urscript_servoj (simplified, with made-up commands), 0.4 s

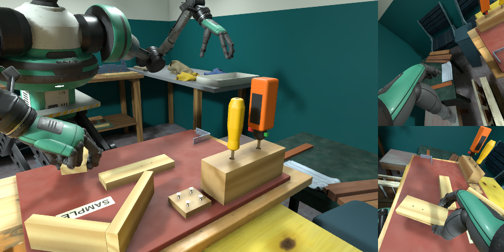R joints 87 80 -92 126 106 -43 -9, 385 -152 61, -28 24 -93, 65 76 0, 43, tips 15 19 124, 23 77 125, 5 78 125, -10 43 56, -22 42 51. L joints -18 61 71 122 82 -98 4, 355 479 255, 0 0 -100, -100 0 0, 96, tips 15 12 123, 21 -106 124, 4 -106 125, -13 -107 122, -28 -104 102. Torso joints 194. Base. Camera 862 -392 312, -55 76 -33, 81 59 0
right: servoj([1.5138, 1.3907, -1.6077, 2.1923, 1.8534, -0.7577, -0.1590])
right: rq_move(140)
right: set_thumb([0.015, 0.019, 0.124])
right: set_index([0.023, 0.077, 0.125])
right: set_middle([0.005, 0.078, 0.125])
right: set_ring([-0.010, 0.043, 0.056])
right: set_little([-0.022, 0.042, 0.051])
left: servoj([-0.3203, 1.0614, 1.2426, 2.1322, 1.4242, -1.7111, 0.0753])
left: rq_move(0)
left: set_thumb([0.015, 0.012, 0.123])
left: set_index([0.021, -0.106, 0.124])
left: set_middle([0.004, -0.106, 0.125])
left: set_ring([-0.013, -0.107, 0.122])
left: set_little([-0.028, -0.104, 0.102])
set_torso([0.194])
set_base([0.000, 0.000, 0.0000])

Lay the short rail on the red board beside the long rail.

right: servoj([1.4914, 1.5209, -1.6178, 2.2890, 1.6213, -0.6326, 0.1979])
right: rq_move(178)
right: set_thumb([0.019, 0.063, 0.107])
right: set_index([0.021, 0.050, 0.118])
right: set_middle([0.005, 0.058, 0.119])
set_base([0.000, 0.000, 0.0002])
